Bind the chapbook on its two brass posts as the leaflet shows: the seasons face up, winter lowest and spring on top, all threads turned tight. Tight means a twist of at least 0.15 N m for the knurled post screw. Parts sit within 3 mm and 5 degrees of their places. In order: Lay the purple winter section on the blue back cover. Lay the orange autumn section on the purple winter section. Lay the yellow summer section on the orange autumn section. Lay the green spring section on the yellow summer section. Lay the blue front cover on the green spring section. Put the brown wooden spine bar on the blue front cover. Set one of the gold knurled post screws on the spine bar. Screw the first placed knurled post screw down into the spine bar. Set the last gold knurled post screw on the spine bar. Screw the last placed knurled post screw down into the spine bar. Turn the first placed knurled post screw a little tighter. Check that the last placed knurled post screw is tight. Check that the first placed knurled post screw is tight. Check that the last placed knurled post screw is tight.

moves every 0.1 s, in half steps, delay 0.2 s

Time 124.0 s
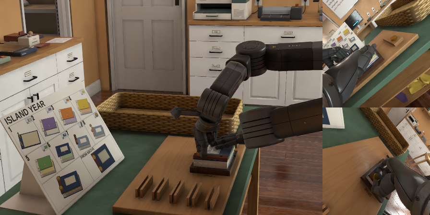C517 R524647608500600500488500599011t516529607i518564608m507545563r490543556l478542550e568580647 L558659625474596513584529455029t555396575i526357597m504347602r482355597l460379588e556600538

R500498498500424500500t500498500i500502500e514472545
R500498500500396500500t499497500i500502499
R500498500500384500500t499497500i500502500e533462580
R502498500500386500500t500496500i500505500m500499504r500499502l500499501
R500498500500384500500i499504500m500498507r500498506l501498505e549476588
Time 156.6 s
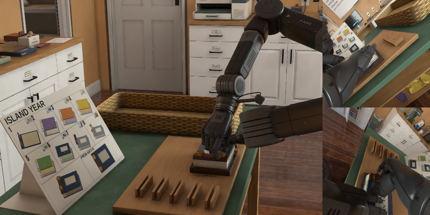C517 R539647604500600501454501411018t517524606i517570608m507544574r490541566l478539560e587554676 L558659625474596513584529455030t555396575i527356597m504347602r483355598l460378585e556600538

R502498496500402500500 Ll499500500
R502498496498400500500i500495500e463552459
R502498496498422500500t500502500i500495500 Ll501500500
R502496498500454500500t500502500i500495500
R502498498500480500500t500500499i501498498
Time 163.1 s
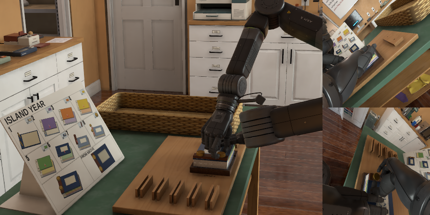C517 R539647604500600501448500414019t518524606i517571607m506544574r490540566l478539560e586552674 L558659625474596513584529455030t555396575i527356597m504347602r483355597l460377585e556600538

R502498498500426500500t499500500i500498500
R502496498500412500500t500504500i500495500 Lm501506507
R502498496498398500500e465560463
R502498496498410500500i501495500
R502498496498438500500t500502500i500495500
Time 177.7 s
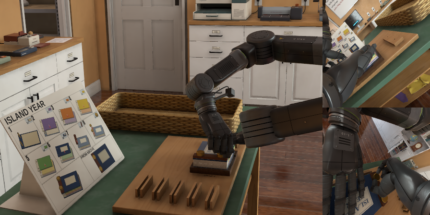C517 R539646603500600499544500410010t518529607i518564608m507543568r490540560l479540555e580577672 L558659625474596513584529455029t555396575i527357596m505347602r483355597l460377585e556600538

R500500500500554500500m500500497r500501498l500501498
R500500500502584500500e540468547
R502500500500594500500
R502500500500582500500m500501499r499501499l500501499e526442522
R502500500500568500500 Lm499506507
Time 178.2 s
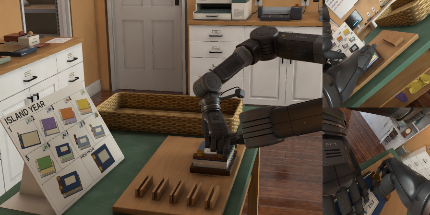C517 R539646604500600501500501400010t518529607i518564608m507543564r491541557l479541552e587570680 L558659625474596513584529455030t555396575i527357596m505347602r483355597l460377585e556600538

R500502498500562502500e498410476
R502500498500552502500m500501499r500501499
R502500498500538500500 Lm500506506
R502500498500528500500e485428443 Lm500506506
R504502500500524498500e494462470
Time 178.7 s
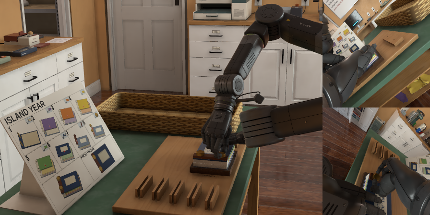C517 R539646604499600500451500413011t518529607i518564608m507545563r490542556l478542551e587554676 L558659625474596513584529455030t555396575i527357596m504347602r483355597l460377585e556600538

R504502498500524498500e503510510
R504500500502526498500
R502500500502526500500
R502500500500528500500
R502500500500528502500
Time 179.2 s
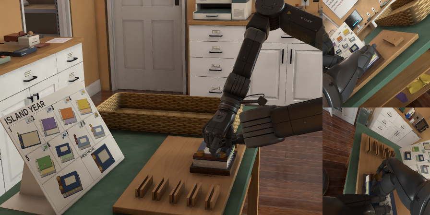C517 R539646604500600500433500426011t517529607i518564608m507545562r490542556l478542551e586548673 L558659625475596513584529455029t555396575i527357596m504347602r483355597l460377585e556600538

R502502500502550500500
R502502500502580500500e488558503 Lm500506506
R502500500500604500500
R502500500500612500500e454538452
R502500500500616500500
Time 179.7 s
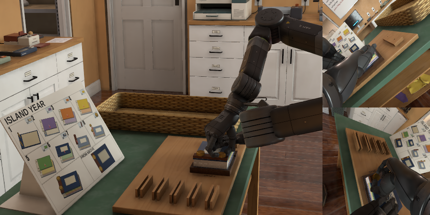C517 R539646604501600500410501457011t518529607i518564608m507545562r490542556l478542551e587561679 L558659625474596513584529455030t555396575i527357596m504347602r483355597l460377585e556600538

R502500498502614500500e441528419
R502500498502616500500
R502500498502616498500e453532414
R504500498502616498500
R504500498502614498500e467518420 Lm500506507
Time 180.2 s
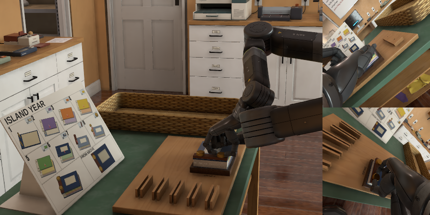C517 R539646604500600499414500551011t518529607i518564608m507545562r490542556l478542551e575570664 L558659625474596513584529455029t555396575i527357596m504347602r483355597l460377585e556600538

R504500498502598498500e477508438
R504500498502570498500t500511495r500501500
R504500498500534498500t500505498i501494498
R504500498500504498500t500499500i500499500r500499500
R502500498500464498500i500501500r500499500
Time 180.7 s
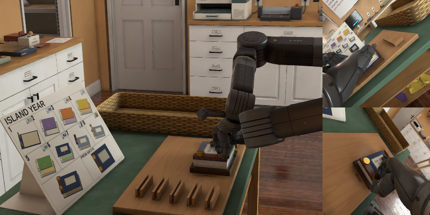C517 R539646604499600500482500598011t518529607i518564608m507545562r490543556l478542551e568574648 L558659625474596513584529455030t555396575i527357596m505347602r483355597l460377585e556600538

R502500500500420498500t500498500i500502500e513472537 Lm500506506
R502498500500392500500t500497500i500502500
R502496500500382500500t499496500i499503500e530458566
R502498500500382500500t499496500i499505500m500499505r500498502l500499503 Lm499506506
R500498500500382500500t499498500m500499506r500499506e549470586
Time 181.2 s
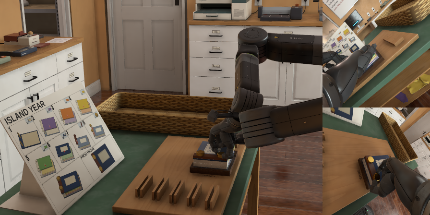C517 R539647604500600500445500583014t518527607i518566608m507545562r490542556l478542551e570571654 L558659625474596514584529455029t555396575i527357596m505347602r483355597l460377585e556600538

R500498500500382500500m500500506r500500505l501497504e558474590
R500496498500382500500m500500506r500500504l501499504e559472579
R502498498498380500500m500500505l500500503e556468566
R502498498498382500500m500499504r500500502l500500503
R500496498498406500500r500500502e523446510
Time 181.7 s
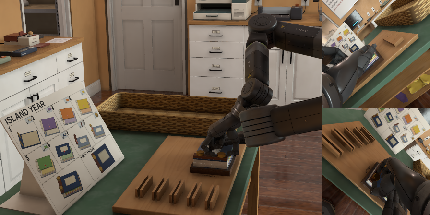C517 R539647604501600501400501496020t517523607i517571608m507544570r490541562l479539556e582563673 L558659625474596513584529455029t555396575i527357596m504347602r483355597l460377585e557600538

R496494498498442502500m500500501
R498494496498468500500r500500502l500500501
R500498498498480500500
R500498498498480500500e491460469
R500498500500480500500e491456465
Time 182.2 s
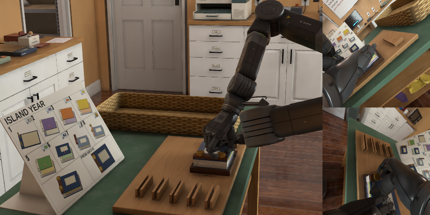C517 R539647604500600501427501432019t517523607i517571608m507544574r490541565l478539559e587551675 L558659625475596513584529455029t555396575i527357596m504347602r483355597l460377585e556600538

R502496500502480500500e491462465 Lm500506507
R500498500500480500500e494482480
R498498500500480500500e500502502
R500498498500480500500e503520518
R504500496500478500500e509546539 Lm501506506
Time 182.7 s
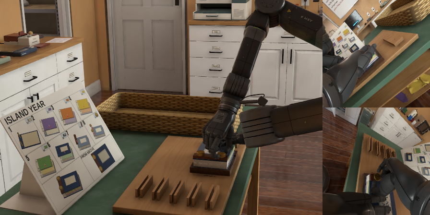C517 R539647604500600500440500420019t517524607i517571608m507544574r490541565l478539559e585544669 L558659625475596513584529455029t555396575i527357596m504347602r483355597l460377585e556600538

R502498496500468500500
R502500500500452500500e515602557
R502498502500438500500t499499499
R502498498500428500500t500502500i501497500
R502498496500412500500t501504500i501495500
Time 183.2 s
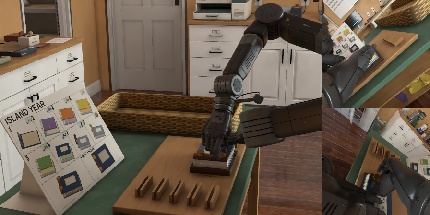C517 R539647604500600501460501408019t517524607i517571608m507544574r490541565l478539559e587558678 L558659625474596513584529455029t555396575i527357596m504347602r483355597l460377585e556600538

R502498496500398500500i501495500e463554461
R502498496498412500500t500503500i500495500
R502496496498442500500t500502500i500495500
R502498498500474500500t499497500i500495500
R502498500502496500500t499500499i500497498
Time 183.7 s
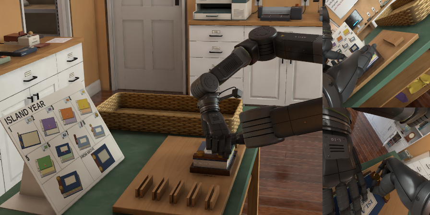C517 R539647603500600500532500405012t518527607i518565608m507544574r490541565l478539559e582575674 L558659625474596513584529455030t555396575i527357596m505347602r483355597l460377585e556600538

R502500500502518500500t500506497i502494496m500500498r500500498l501500498
R500500500502540500500t501512496i502490494m500500497r500500497e518482523
R500498500500572500500t501511496i502489494m500500497l501501497 Lm499506507
R500498500500594502500i502489495m500500497r500500497
R502498500500590502500t501508497i502490496m500500497r500500497l501500498e531446530
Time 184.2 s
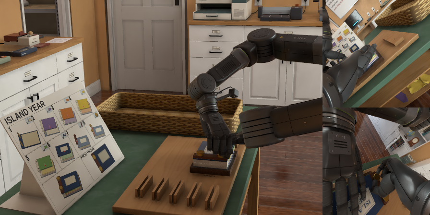C517 R539647603500600500531500405011t517528606i518563608m507544572r490541564l479539558e582574674 L558659625475596513584529455029t555396575i527357596m505347602r483355597l460377585e556600538

R502498500500576500500t501509496i502488495m500500497l500500498 Lm500505506
R502500498500566500500t501510496i501487494m500500497r500500497l500500498e503412482 Lm500505505
R502500498500558500500t502511495i502486493m500500497l500500498 Lm500504505
R502500498500540500500t501511495m500500497r499501497l500501498 Lm500505505
R500500500500528500500m500500497l500501498e488432451
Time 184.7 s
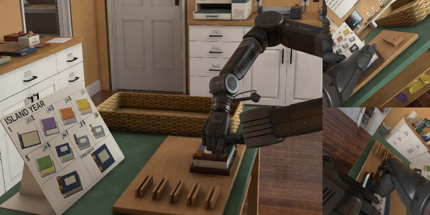C517 R539647604500600501462501408010t517529606i518564608m507544567r491541560l479540554e588560679 L558659625474596513584529455030t555396575i527357596m504346602r483355597l460377585e556600538

R502500500500522500500t501510495i502488494e491454461 Lm500505506
R506500498500520498500t501511495i502487493m500501498r500501499l500501499 Lm500506506
R504500498500522498500t502510496i502487494r500501499l500501499 Lm500505505
R502500498500524500500t502511495
R502500500500524502500t503511495r500501499 Lm500506506
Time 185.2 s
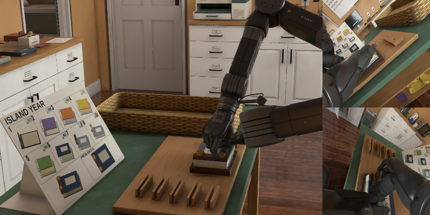C517 R539647604500600500439500421010t516529606i518564608m507544563r490541557l478541552e585545669 L558659625475596513584529455030t555396575i527357596m505346602r483355597l460377585e556600538

R502500498502522502500i502486493
R502500498502522500500
R502500498500528500500
R502500500500556498500e501552516
R502500500500588500500e486556499
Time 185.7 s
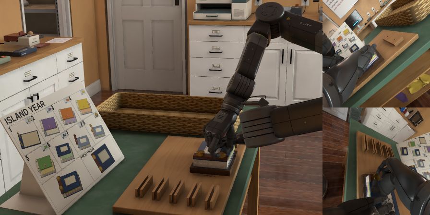C517 R539647604500600500425500434011t517529607i518564608m507545563r490543556l478542551e588556678 L558659625474596513584529455030t555396575i527357596m504347602r483355597l460377585e556600538

R502500500502608500500
R502500500502614500500e449538446
R502500500500616500500 Lm500506506
R502500500502616500500e441526415
R502500500502616500500e446516410
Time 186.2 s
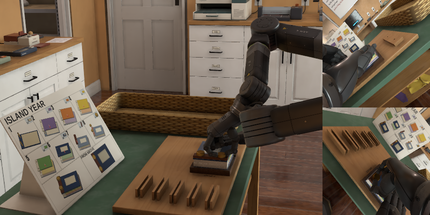C517 R539647604501600499400501509011t517529607i518564608m507545563r490543556l478542551e580568671 L558659625475596513584529455030t555396575i527357596m505346601r483355597l460377585e556600538

R502500500502616500500e455518413 Lm499507507
R504500500502618498500e463526419
R504500498502614498500e470516424 Lm499507508
R504500498502592498500
R504498498502562498500
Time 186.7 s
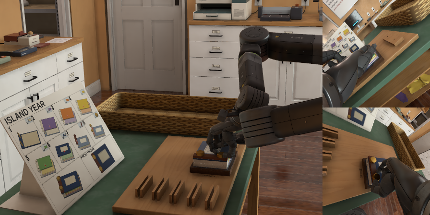C517 R539647604499600499445501583011t516529607i518564608m507545563r490543556l478542551e570572655 L558659625475596513584529455029t555396575i527357596m504347602r483355597l460377585e556600538

R504498498500532498500 Lm500507507
hold
hold
R504498498500490498500t503509496i502489495e500490500
R504500498500472498500t501504498i501496498 Lm499506506
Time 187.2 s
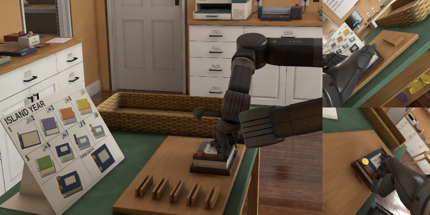C517 R539647604499600500489500599011t516529607i518564608m507545563r490543556l478542551e568575647 L558659625474596514584529455029t555396575i527357596m504347602r483355597l460377585e556600538

R502500500500438500500t499500500i500501500
R502500500500406500500t498498500e518468547
R502498500502386500500t498497500i500502500
R500498500500384500500t499497501i500502500e534462571 Lm499506507
R500498500500384500500t499495500i499506500m500500501r500500501l500500501
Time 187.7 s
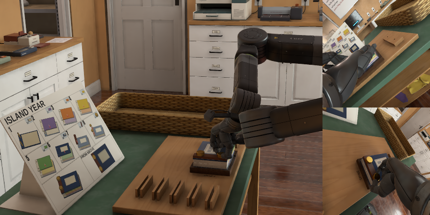C517 R539647604500600499453501588012t517528607i517565609m507545563r490543556l478542551e569571652 L558659625474596514584529455029t555396575i527357596m504347602r483355597l460377585e556600538

R500498500500384500500t500497500i499505500m500499505r500500503l501498503e551470586 Lm500506507
R502498498500382500500t501498499i500504499m500499506r500499503l501497504
R502498498498382500500i500501499m500500506r500498506l501498505e558470575 Lm500505506
R502498498498384500500m500500506r500499504l500499504
R500498498498390500500m500500505r500500504l500500503e532446521 Lm500506507
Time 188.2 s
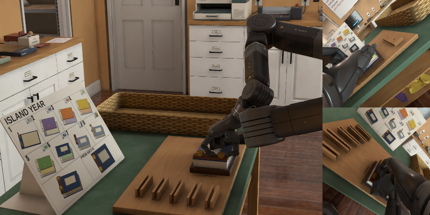C517 R539647604501600501400501507020t516523607i517571608m507544567r490542559l479540554e580563670 L558659625474596513584529455030t555396575i527357596m504346602r483355597l460377585e556600538

R498496498498418502500r500500502 Lm500509509
R496494498498454502500i500499500m500500502r500500502l500500502 Lm500510509
R500498498498474500500r500500502
R500496498498480498500r500500502 Lm500504504
R500498500500480500500r500499501 Lm500504504
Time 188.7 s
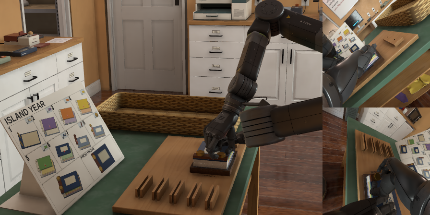C517 R539647604500600501425500434020t516523606i517571607m507544574r490541564l478539558e587552675 L558658625474596514584529455029t555396575i527357596m504347603r483355597l460377585e556600538

R500498500500478500500r500499501e491466467
R502498500500478500500e494480478
R498498500500480500500
R500498500500480500500e501518512
R502500498500478500500
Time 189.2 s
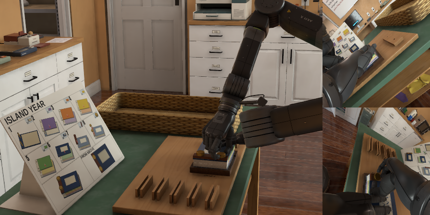C517 R539647604500600500438500421019t517523606i517570607m507544574r490540566l478539559e585544668 L558659625475596513584529455030t555396575i527357596m504346601r483355597l460377585e556600538

R502498496500470502500e512568549 Lm501506506
R502498498500454500500
R502498500500436500500 Lm501506506
R502498500500424500500 Lm501505506
R502498498500408500500t499499501
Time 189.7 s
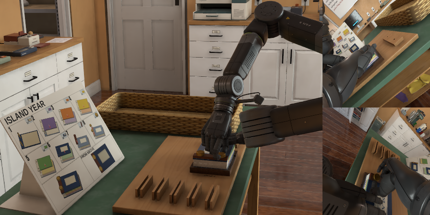C517 R539647603500600500459500409019t517524606i517570607m507544574r490540566l478539559e587557677 L558659625475596513584529455029t555396575i527357596m504347602r483355597l460377585e556600538

R502498496500400500500e463556461 Lm501506507
R504498496498414500500
R502498496500442500500t501500499
R502498498500470500500
hold
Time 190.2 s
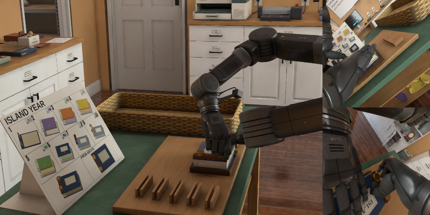C517 R539647603500600500531500405019t516523607i517570607m507544574r490540566l478539559e582576675 L558659625475596513584529455030t555396575i527357596m505346602r483355597l460377585e556600538

R502500500
hold
hold
hold
hold
Rt500502500i500498500 Lm500506506
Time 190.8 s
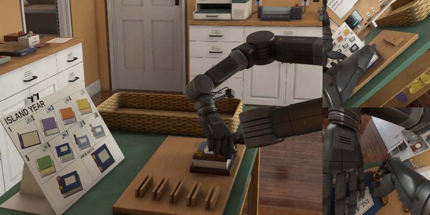C517 R539647603500600499544499410019t517523606i517570607m507544574r490540566l478539559e580577672 L558659625474596513584529455029t555396575i527357596m505347602r483355597l460377585e556600538

Rt500504500i500495500
Rt500504500
Rt500504500i500495500
Ri500495500 Lm499506507
hold
Rt500506498i501493497m500500499r500500499l501500499
R500498500502500500500t501515493i503485491m500500497r500500497l501500497
R500498500502506500500t503522489i505479486 Lm500505506
R500498500500534500500m500500497r500500497l501500497e516484521
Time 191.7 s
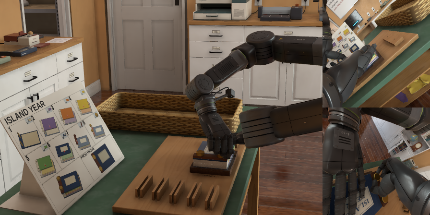C517 R539647603500600499544500410011t517528606i518564608m507544574r490540566l478539559e580577672 L558659625474596513584529455030t555396575i527357596m504346602r483355597l460377585e556600538

R500498500500568500500t503524487i505477485m500500497r500500497l501501497 Lm500506506
R498498500500588502500m500500497r500500497 Lm500509508
R498498498500586502500t506524487m500500497r500500497l500500498e533458535 Lm500508507
R500498498498558500500m500500497r500500497l500500498 Lm500505505
hold
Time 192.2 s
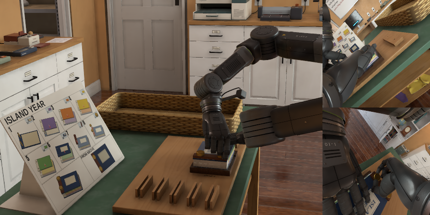C517 R539647604500600501508501400010t515529607i518564608m507544569r490540561l479540555e585573678 L558659625474596513584529455029t555396575i527357596m504347602r483355597l460377585e556600538

Ri504476485m500500497r500501498l500501498 Lm500505506
hold
hold
R500500500502524500500t506524486m500501498r499501499l500501499
R500500500502544500500
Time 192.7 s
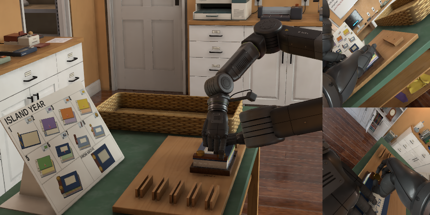C517 R539647604500600500483500401010t515529607i519564608m507544565r491541558l479540552e588569680 L558659625475596513584529455030t555396575i527357596m504346602r483355597l460377585e556600538

R500500500502554500500 Lm500506506
R500500500500552500500r500501499l500501500e494432474
R500500500500536500500
R500500498500518500500
hold
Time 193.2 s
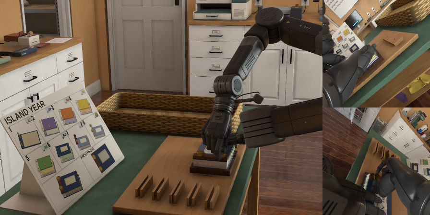C517 R539647604500600500453500412010t516529607i519564609m507545563r490542557l478542551e588558678 L558659625474596513584529455029t555396575i527357596m504347602r483355597l460377585e556600538

hold
hold
R500500500500516500500e500492496
R502500500500530498500e502498502
R502500498500538498500e508528519
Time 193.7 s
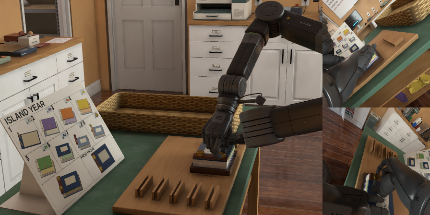C517 R539647604500600500446500416010t516529607i519564609m507545563r490542556l478542551e587554676 L558659625474596513584529455029t555396575i527357596m504347602r483355597l460377585e556600538

R502500498502538500500
R502500498502542500500e513568533
R502502500502562500500
R500500500500576500500t507524486r500501499
R500498500500558502500
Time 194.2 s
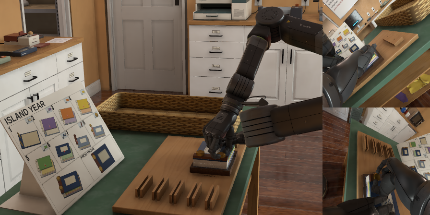C517 R539647604500600501425500434010t515529607i519564609m507545563r490542556l478542551e589561680 L558659625475596513584529455029t555396575i527357596m504347602r483355597l460377585e557600538

R500498500500528500500
hold
hold
R500500498500536500500
R500500500500574500500
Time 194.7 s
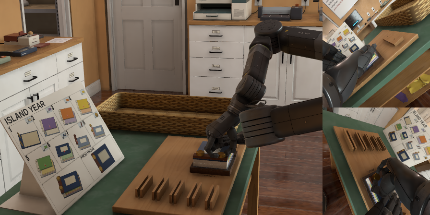C517 R539647604500600500406500466010t516529607i519564609m507545563r490543556l478542551e588570681 L558659625475596513584529455030t555396575i527357596m505347602r483355597l460377585e556600538

R502500500500594500500e454526448 Lm499506507
R502500500502590500500
R502500498502560500500
Rt508524485 Lm499506506
hold
